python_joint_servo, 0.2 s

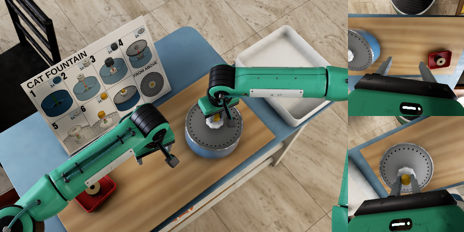R joints 111 42 -111 103 -76 81 -122, 578 -206 946, -1 0 -100, 0 100 0, 25. L joints 100 22 -89 100 101 -94 79, 537 20 989, -1 0 -100, 0 100 0, 77. Torso joints 545. Base. Camera 167 135 2045, 39 -19 -90, -44 -90 0
right.servo_j([1.941, 0.730, -1.929, 1.801, -1.324, 1.417, -2.136])
right.gripper.move(0.025)
left.servo_j([1.751, 0.375, -1.546, 1.742, 1.758, -1.636, 1.374])
left.gripper.move(0.077)
torso.move(0.545)
base.move(0.000, 0.000, 0.000)

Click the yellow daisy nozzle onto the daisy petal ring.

right.servo_j([1.930, 0.729, -1.933, 1.800, -1.332, 1.408, -2.136])
right.gripper.move(0.000)
left.servo_j([1.751, 0.375, -1.547, 1.739, 1.758, -1.636, 1.372])
